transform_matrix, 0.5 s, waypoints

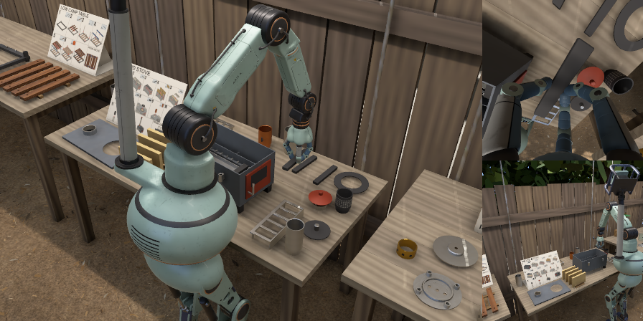R 451 -97 836, 2 -1 -100, -2 -100 1, 14, tips 0 -27 146, 6 8 143, -5 8 142. Base. Camera -873 -839 1902, 65 49 -58, 61 -79 0
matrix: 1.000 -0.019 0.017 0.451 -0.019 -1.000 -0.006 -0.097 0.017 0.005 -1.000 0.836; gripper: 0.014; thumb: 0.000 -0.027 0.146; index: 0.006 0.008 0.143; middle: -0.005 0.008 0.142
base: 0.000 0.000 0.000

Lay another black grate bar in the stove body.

matrix: 1.000 0.002 0.011 0.373 0.002 -1.000 -0.001 0.005 0.011 0.001 -1.000 0.889; gripper: 0.000; thumb: 0.000 -0.003 0.135; index: -0.012 -0.007 0.127; middle: 0.012 -0.007 0.127
